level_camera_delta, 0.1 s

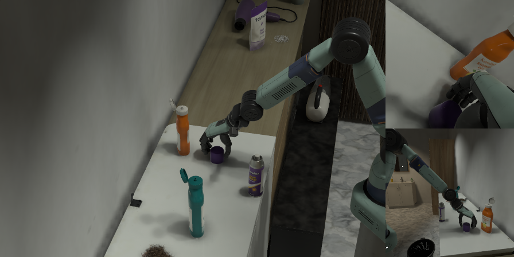R 51 1356 1661, 0 100 0, -93 0 36, 52, tips 15 14 124, 21 82 126, 4 79 125, -12 80 122, -27 80 109. Camera 1389, -1 60 80, 100 2 0

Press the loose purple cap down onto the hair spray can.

R500500500500500500493t500504500i500496500m500495500r500495500l500496500
